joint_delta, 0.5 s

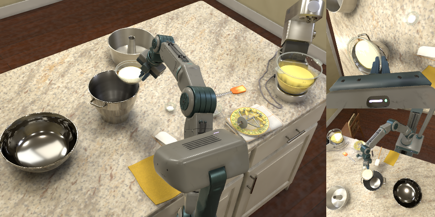R joints 41 39 24 62 0 61 -130, 693 -267 238, 41 10 -91, -88 -24 -42, 6. Torso joints 551. Camera -370 550 1312, 55 -48 -68, -63 -78 5

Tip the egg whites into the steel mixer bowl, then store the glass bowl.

R500509506486501504486494
